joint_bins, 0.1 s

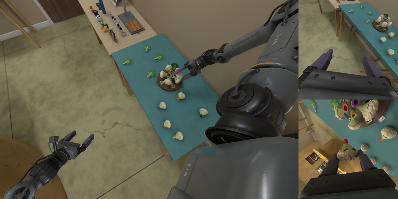R joints 34 106 -103 96 17 37 -5, 256 -579 235, 56 45 -70, -76 -6 -65, 60. L joints 35 29 -40 87 -63 -12 -138, 538 41 257, 20 -72 -66, -94 -33 7, 94. Torso joints 628. Base. Camera 190 -52 918, 21 -36 -91, -87 -50 0

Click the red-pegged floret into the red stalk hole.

134 127 130 122 123 131 155 136 128 128 128 128 128 128 128 255 128 128 128 128
